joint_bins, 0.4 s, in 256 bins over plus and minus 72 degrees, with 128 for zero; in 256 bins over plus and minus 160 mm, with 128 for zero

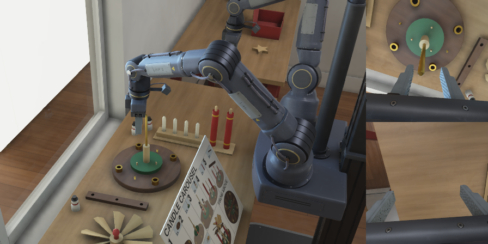R joints 9 4 -8 109 -21 63 -8, 359 -360 1013, 0 0 -100, 0 100 0, 110. L joints -8 44 4 75 -25 66 39, 567 148 959, 2 1 -100, -30 95 0, 44. Torso joints 514. Base. Camera 98 1337 1873, 21 -79 -57, -96 -29 4

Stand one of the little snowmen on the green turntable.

128 128 128 128 128 128 128 255 144 135 133 114 121 121 98 103 128 128 128 128
